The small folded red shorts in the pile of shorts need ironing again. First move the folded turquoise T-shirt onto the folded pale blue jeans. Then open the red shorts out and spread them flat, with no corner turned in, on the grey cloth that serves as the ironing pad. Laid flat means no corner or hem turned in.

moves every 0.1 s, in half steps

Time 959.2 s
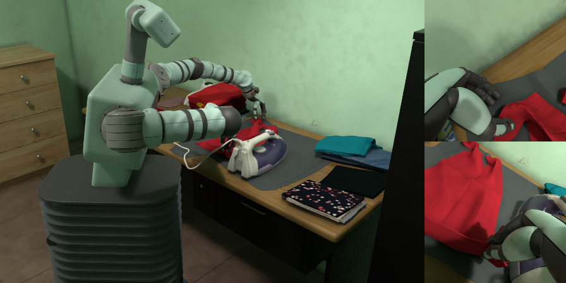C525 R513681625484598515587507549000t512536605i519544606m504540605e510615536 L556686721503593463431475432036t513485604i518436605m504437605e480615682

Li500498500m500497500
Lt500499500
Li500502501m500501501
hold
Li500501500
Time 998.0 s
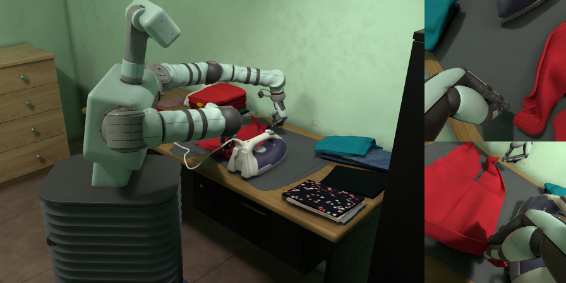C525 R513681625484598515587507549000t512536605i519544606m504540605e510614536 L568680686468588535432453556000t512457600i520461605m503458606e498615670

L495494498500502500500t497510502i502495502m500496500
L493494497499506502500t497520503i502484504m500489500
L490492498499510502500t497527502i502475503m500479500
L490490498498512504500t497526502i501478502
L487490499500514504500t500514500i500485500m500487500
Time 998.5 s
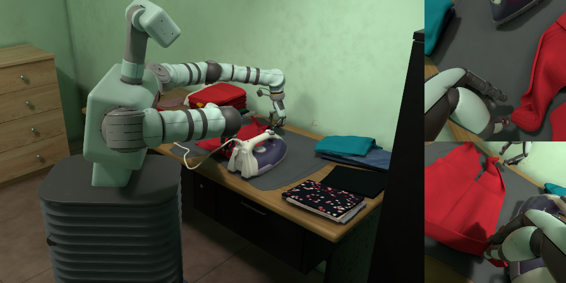C525 R513681625484598515587507549000t512536605i519544606m504540605e510614536 L567679686469588536437453561025t509480603i522443609m503442605e498615670

L488490497500514504500i499492498
L487488499498514504500t502502501i499495498m500498500
L487488499498514504500i498498498
L487490499498514504500i498499498
L487490499498514504500t501500501
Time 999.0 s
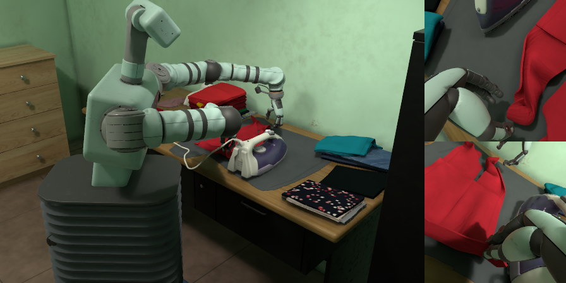C525 R513681625484598515587507549000t512536605i519544606m504540605e510614536 L564677686471587539448451570037t511486604i520436607m503436605e497615671

L487490499498514504500t501499500i499500499
L487490499498514504500
L487490499498514504500i499500500
L487490499500514504500t501500501
L489494499500512504500
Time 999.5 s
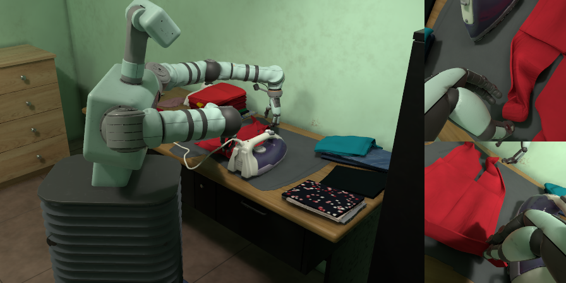C525 R513681625484598515587507549000t512536605i519544606m504540605e510614536 L562676687473587542460450577036t512485604i518436606m503436605e497614671

L492502498499510502500
L493512497
L495522498500502500500
L496522498
L496518500
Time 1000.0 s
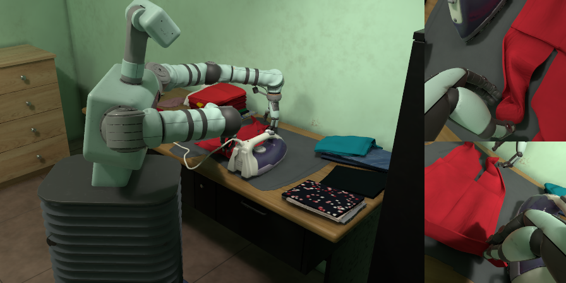C525 R513681625484598515587507549000t512536605i519544606m504540605e510615536 L561680687474587543464450579036t512485605i518436606m503436605e497617670

L493510506
L491502511
Ri495467479 L490498513
L490496513
L491496509
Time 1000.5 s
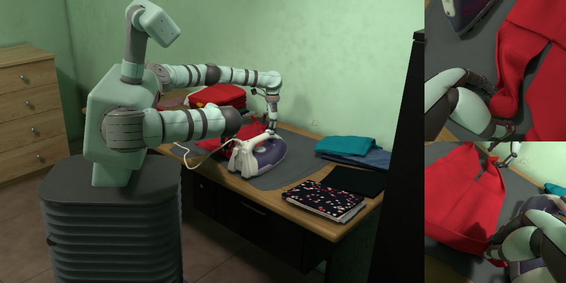C525 R513681625484598515587507549000t512536605i519544606m504540605e510614536 L560683690474587543464450579036t512485605i518436606m503436605e497618670

L493496506
hold
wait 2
Lt501496500i500504500m500503500
Lt501494500i500506500m500505500
Li500507500m500505500
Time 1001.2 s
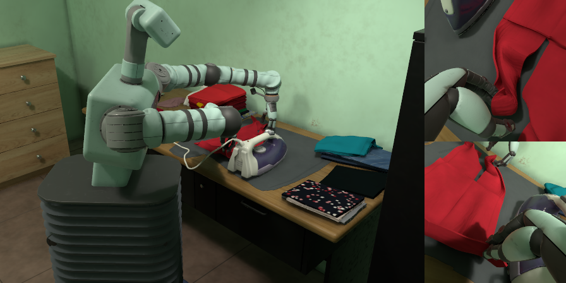C525 R513681625484598515587507549000t512536605i519544606m504540605e510614536 L559683691474587543464450579031t513483605i518439606m503439605e497618670

Lt500494500i500507500m500505500
Lt500495500i500507500m500505500
Lt500495500i500507500m500505500
Lt500495500i500507500m500505500
Lt500494500i500507500m500505500
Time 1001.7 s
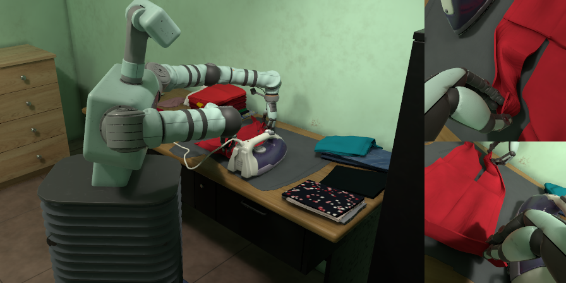C525 R513681625484598515587507549000t512536605i519544606m504540605e510614536 L559683691474587543464450579015t513475605i518449606m503446605e497618670

Lt500494500i500507500m500505500
Lt500494500i500508499m500506500
Lt500494500i500509498m500506500
Lt500493500m500506500
Lt500492499m500506500
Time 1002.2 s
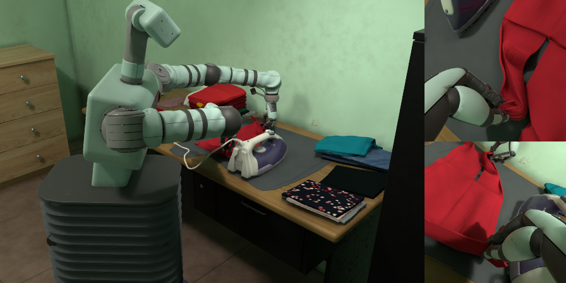C525 R513681625484598515587507549000t512536605i519544606m504540605e510614536 L559683691474587543464450579002t513470606i519456606m503454606e497618670

Lt500496499i499504499m500506500
Lm500507499
Lt501484495i498510496m500504497
Lt503467486i497520490m501508494
Lt506454473i495528483m501512491
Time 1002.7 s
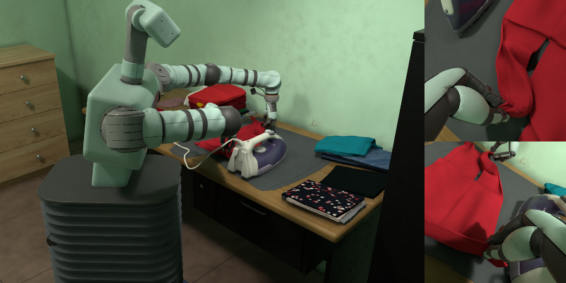C525 R513681625484598515587507549000t512536605i519544606m504540605e510614536 L559683691474587543464450579000t512470606i518458606m503460604e497618670

Lt508452468i495531480m501512492
L498496495t509455469
hold
hold
L497496497
L498496495
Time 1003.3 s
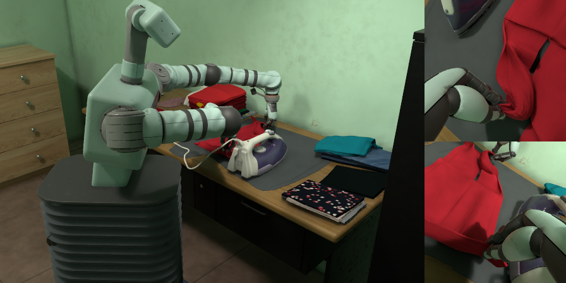C525 R513681625484598515587507549000t512536605i519544606m504540605e510614536 L559683691474587543464450579000t510465605i519458606m504463603e497618670

L498498495
hold
L498496495
L498496495
hold
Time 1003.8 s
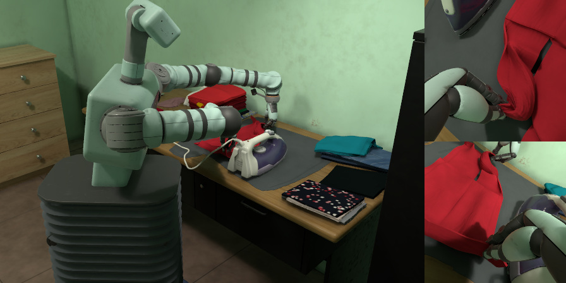C525 R513681625484598515587507549000t512536605i519544606m504540605e510614536 L560683690474587543464450579000t510465605i519457606m504463603e497618670

L497496497
hold
L497496497
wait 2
L497492497500496500500
L499490497499492497500
L499486497497486497500
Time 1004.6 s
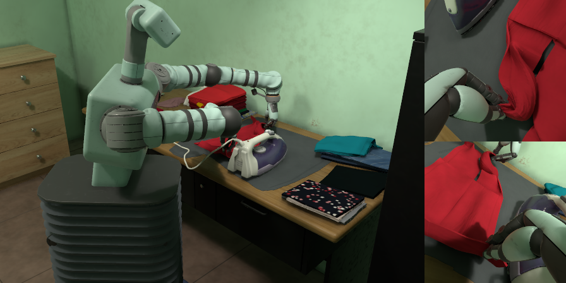C525 R513681625484598515587507549000t512536605i519544606m504540605e510614536 L560683690474587542461451578000t510465605i519458606m504463603e497618670

L499482497498478495500
L501478498497472492500
L501476498495468491500
L501476498495466491500e492484512
L503478499495466491500
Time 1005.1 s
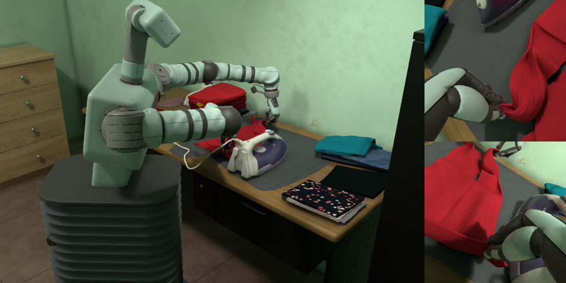C525 R513681625484598515587507549000t512536605i519544606m504540605e510615536 L561678690470590531439457566000t510465605i519458606m504463603e493615674

L503480499495466491500
L503484499497468492500
L504486500497468492500
L504488500495466491500
L504490500496466489500
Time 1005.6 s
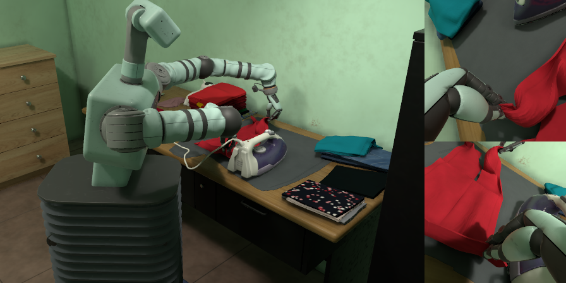C525 R513681625484598515587507549000t512536605i519544606m504540605e510615536 L563675690469593517418464545000t510465605i519458606m504463603e489612677

L504490500496468489500
L504488500496468489500
L504488500497468492500
L504490500497470492500
L503492499497474492500
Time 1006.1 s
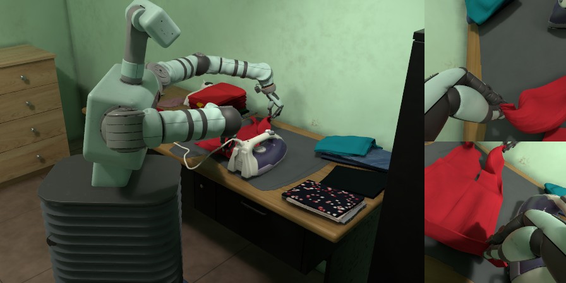C525 R513681625484598515587507549000t512536605i519544606m504540605e510615536 L565673690474596505405473518000t510465605i519458606m504463603e485610680

L501494498498482495500
L501494498499490497500
Ri495467479
hold
hold
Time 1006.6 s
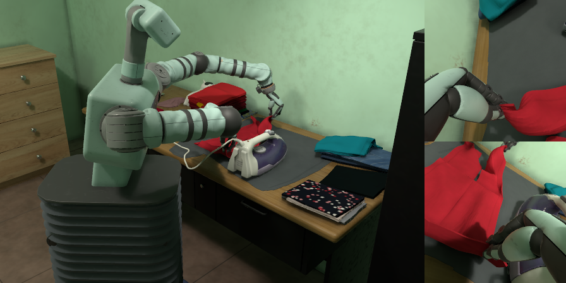C525 R513681625484598515587507549000t512536605i519544606m504540605e510615536 L566673690476597502404475510000t510465605i519458606m504463603e484609680

hold
hold
hold
L498496499
hold
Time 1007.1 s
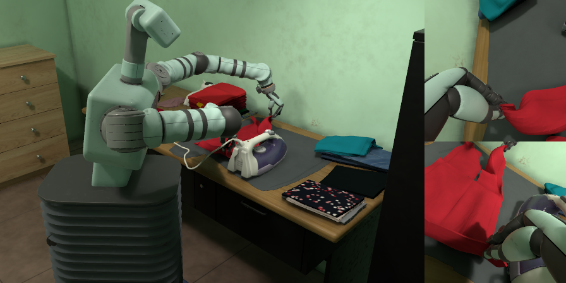C525 R513681625484598515587507549000t512536605i519544606m504540605e510615536 L566673690476597502404475510000t510465605i519458606m504463603e484609680

hold
hold
hold
hold
hold
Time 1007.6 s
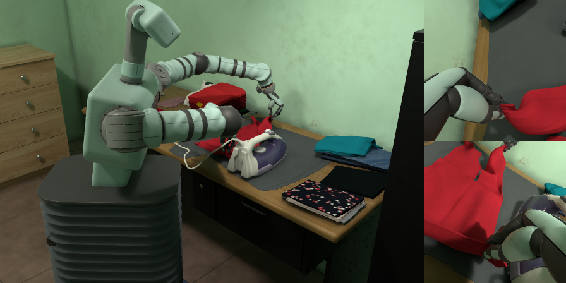C525 R513681625484598515587507549000t512536605i519544606m504540605e510615536 L566673690476597502404475510000t510465605i519458606m504463603e484609680

hold
hold
hold
hold
hold
